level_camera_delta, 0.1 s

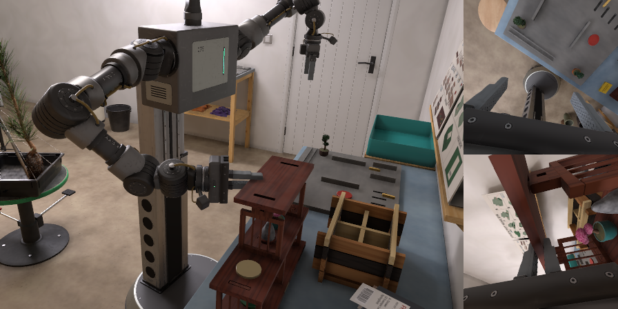R 82 436 841, 100 0 3, 0 100 -1, 12. L 324 308 1543, 0 100 0, -6 0 -100, 110. Base. Camera 732, 2 40 92, 100 -4 0

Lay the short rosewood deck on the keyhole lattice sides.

R500504500500500499488 L500500500 B500500500
